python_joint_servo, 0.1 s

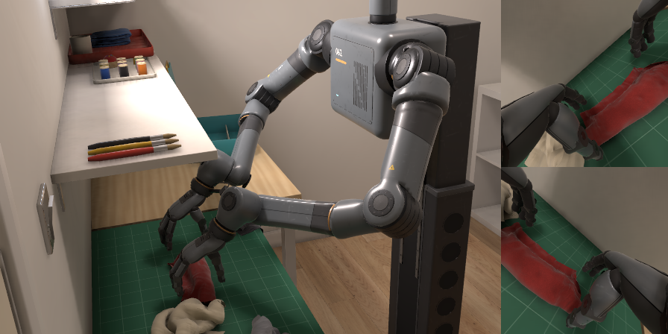R joints 31 46 -68 101 10 -59 76, 550 -124 839, -1 -1 -100, 100 3 -1, 85, tips 17 -3 124, 28 98 125, 6 99 125, -17 99 121. L joints 26 34 -60 95 7 -59 64, 555 75 835, -1 -1 -100, -99 11 1, 84, tips 17 3 124, 28 -98 125, 6 -98 124, -17 -98 121. Torso joints 756. Base. Camera 732 1206 1581, -25 -89 -38, -95 29 -6
right.servo_j([0.545, 0.798, -1.188, 1.757, 0.181, -1.024, 1.319])
right.gripper.move(0.085)
right.move_thumb(0.017, -0.003, 0.124)
right.move_index(0.028, 0.098, 0.125)
right.move_middle(0.006, 0.099, 0.125)
right.move_ring(-0.017, 0.099, 0.121)
left.servo_j([0.457, 0.599, -1.049, 1.667, 0.127, -1.032, 1.118])
left.gripper.move(0.084)
left.move_thumb(0.017, 0.003, 0.124)
left.move_index(0.028, -0.098, 0.125)
left.move_middle(0.006, -0.098, 0.124)
left.move_ring(-0.017, -0.098, 0.121)
torso.move(0.756)
base.move(0.000, 0.000, 0.000)

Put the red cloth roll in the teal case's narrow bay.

right.servo_j([0.525, 0.775, -1.195, 1.723, 0.135, -1.016, 1.345])
right.gripper.move(0.083)
right.move_index(0.028, 0.096, 0.125)
right.move_middle(0.006, 0.097, 0.125)
right.move_ring(-0.017, 0.097, 0.121)
left.servo_j([0.442, 0.576, -1.055, 1.629, 0.093, -1.016, 1.143])
left.gripper.move(0.083)
left.move_thumb(0.017, 0.001, 0.124)
left.move_index(0.028, -0.097, 0.126)
left.move_middle(0.006, -0.097, 0.124)
left.move_ring(-0.017, -0.097, 0.121)
